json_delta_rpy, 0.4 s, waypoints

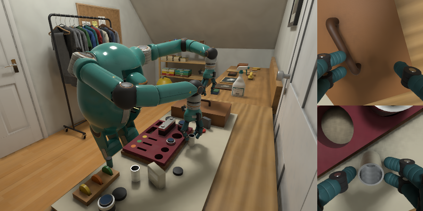R 499 -63 61, 0 0 -100, 50 87 0, 36, tips 0 -27 145, 12 26 146, -12 26 147. L 458 331 164, 0 0 -100, 42 91 0, 62, tips 0 40 145, 12 -39 147, -12 -39 147. Base. Camera 731 -756 508, -47 80 -37, 87 50 -2

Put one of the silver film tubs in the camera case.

{"right": {"position": {"x": 0.0, "y": -0.4, "z": -1.4}, "grip": 0.16, "thumb": {"thumb_x": 0.0, "thumb_y": 8.6, "thumb_z": 0.0}, "index": {"index_x": 0.0, "index_y": -7.1, "index_z": 0.0}, "middle": {"middle_x": 0.0, "middle_y": -8.5, "middle_z": 0.0}}, "left": {"position": {"x": 0.0, "y": -0.1, "z": -0.1}, "grip": 0.50, "thumb": {"thumb_x": 0.0, "thumb_y": 0.3, "thumb_z": 0.0}, "index": {"index_x": 0.0, "index_y": -0.4, "index_z": 0.0}, "middle": {"middle_x": 0.0, "middle_y": -0.3, "middle_z": 0.0}}, "base": {"forward": 0.0, "left": -0.1, "turn_left": 0.0}}
